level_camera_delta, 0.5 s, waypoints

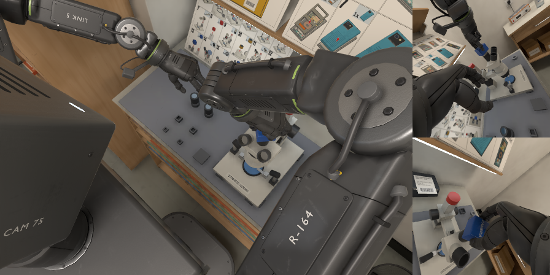R 111 591 291, 3 100 2, 99 -2 -15, 40, tips 13 13 104, 20 64 106, 5 67 106, -9 36 47, -18 35 42. L -66 613 415, 24 97 -9, -90 26 34, 40, tips 13 -13 104, 20 -66 105, 5 -65 105, -8 -34 55, -18 -33 50. Base. Camera 883, -4 91 42, 100 5 0

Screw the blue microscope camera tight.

R500498500499485499505t500497500i500503500m500503500r500500500l500499501 L500500500500500500501t500500500i501500500m500500500r500500500l500500500 B500500500
